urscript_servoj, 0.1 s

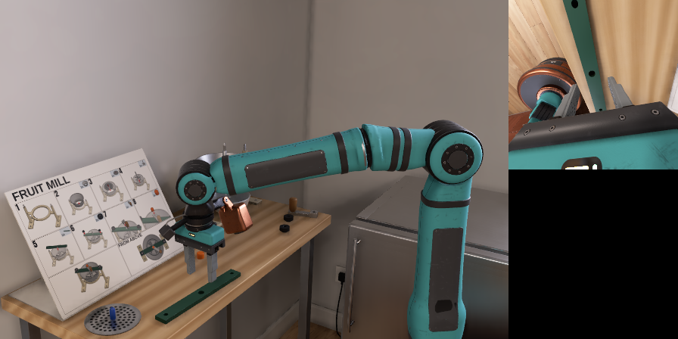R joints -11 -4 106 -2 79 128, 603 92 61, -2 -5 -100, 89 -45 0, 53. Camera 319 1207 689, 14 -94 -31, -99 -15 1
servoj([-0.1848, -0.0637, 1.8435, -0.0431, 1.3868, 2.2356])
rq_move(132)

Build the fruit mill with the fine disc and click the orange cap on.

servoj([-0.1759, -0.0662, 1.8727, -0.0008, 1.3342, 2.2356])
